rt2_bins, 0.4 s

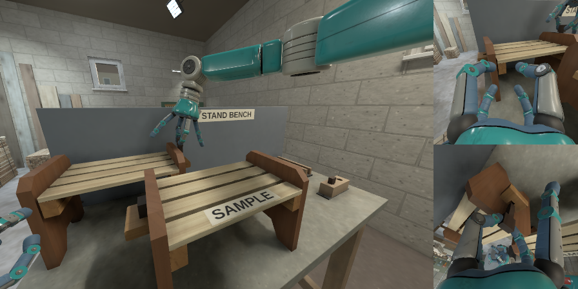R 587 -217 220, 2 30 -95, -99 12 2, 19, tips 0 -15 122, 81 0 120, 0 18 122, -79 0 121. L 452 92 159, 92 -40 -3, -28 -68 68, 48, tips 0 31 123, 31 0 123, 0 -31 124, -31 0 123. Base. Head -35 15. Camera 153 -54 327, 79 -56 -26, -58 -81 0

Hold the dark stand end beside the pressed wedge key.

0 128 130 124 128 128 128 246 128 128 128 128 128 128 128 127 127 129 128 128 128 128 128 128 128 128 157 128 128 128 128 128 128 128 128 128 128 128 128 128 128 128 128 128
